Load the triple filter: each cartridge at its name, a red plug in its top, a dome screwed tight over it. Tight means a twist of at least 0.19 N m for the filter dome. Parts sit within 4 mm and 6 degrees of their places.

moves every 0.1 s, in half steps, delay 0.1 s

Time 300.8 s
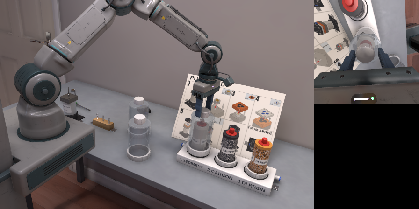C526 R553620484501600500449501414056e474522491

R498498501500392500500e505490474
R500500500500392500500
R501500502500392500500
R500498500499392503500
R500500500499392503500
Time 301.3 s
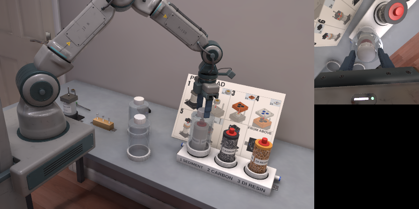C526 R553619484501600500546500411056e475519483

R500500500500392500500
R498500501500392500500
R498500501500392500500
R501500502500392500500
R500498500500392500500
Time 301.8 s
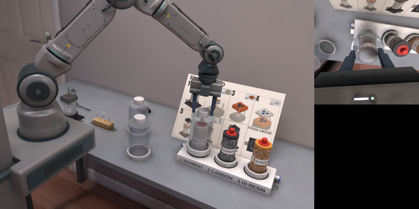C526 R553619484501600500600499492056e477517474

R500498500501392502500
R500500500501392502500
R500502500500392500500e506498475
R498502501500392500500
R498502501500392500500
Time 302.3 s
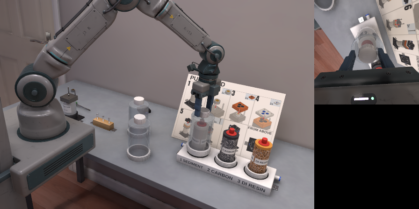C526 R553619484501600500559500580056e478517466

R500502500500392500500
R500500500500400500500
R500500500501438502500
R500500500501478502500
hold
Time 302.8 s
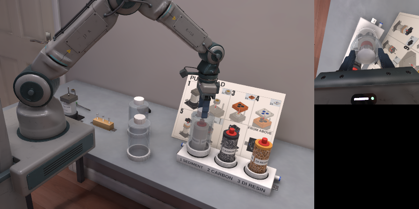C526 R553620484501600500495500600056e480518460

hold
hold
hold
R500500500500500500477
hold
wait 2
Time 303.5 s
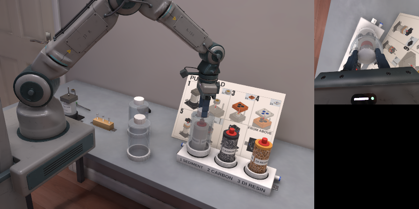C526 R553620484501600500495500600042e480518460

R498500501500524500500
R498500501500568500500
R500500500499598498500
R500500500499606498500
R499500498500608500500
